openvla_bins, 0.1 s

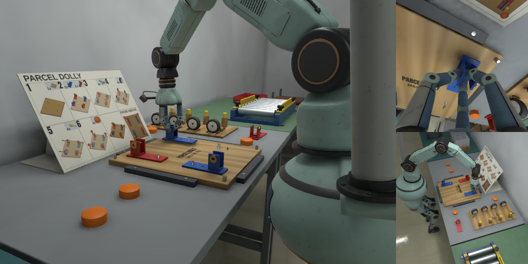R -100 -12 1069, 5 97 22, 53 -21 82, 0, tips 0 -10 144, 6 4 144, -3 4 145. Base. Camera 1114, 2 -97 -24

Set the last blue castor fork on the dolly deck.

128 129 128 128 128 128 88 128 128 128 128 128 128 128 128 128 128 128 128
